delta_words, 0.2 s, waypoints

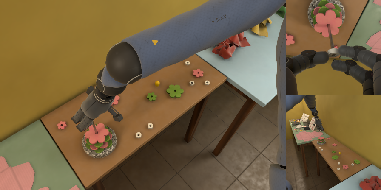R -182 687 395, -40 91 13, -61 -16 -77, 10, tips 0 -20 159, 15 18 161, -15 7 159. Base. Camera 893, 0 82 58, 100 0 0

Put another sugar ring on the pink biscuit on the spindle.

R left 1 down 19 close 10t500503499i500493496m500499499
